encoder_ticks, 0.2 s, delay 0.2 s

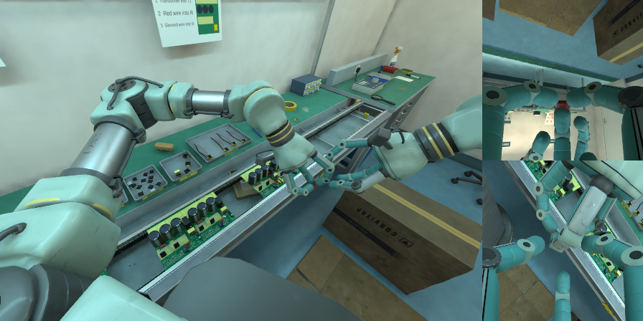R joints 105 47 -94 112 -75 64 -138, 444 -32 383, 0 66 -75, 100 0 0, 46, tips 0 -30 146, 27 16 146, -27 15 147. L joints 97 33 -89 113 -92 62 91, 435 1 338, 0 -66 -75, 87 38 -33, 11, tips 0 13 132, 12 -7 132, -12 -7 133. Torso joints 366. Base. Head 22 42. Camera 97 69 682, 69 26 -68, 38 -93 2
3246,2578,980,3326,1198,2776,480,46,0,-30,146,27,16,146,-27,15,147,3152,2428,1033,3339,1006,2751,3085,11,0,13,132,12,-7,132,-12,-7,133,366,0,0,2048,2299,2527

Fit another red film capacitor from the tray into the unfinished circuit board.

3248,2581,981,3331,1197,2774,485,46,0,-31,146,27,16,146,-27,15,147,3154,2430,1033,3345,1003,2750,3091,0,0,11,131,8,-5,129,-9,-5,130,366,-7,0,2059,2298,2527
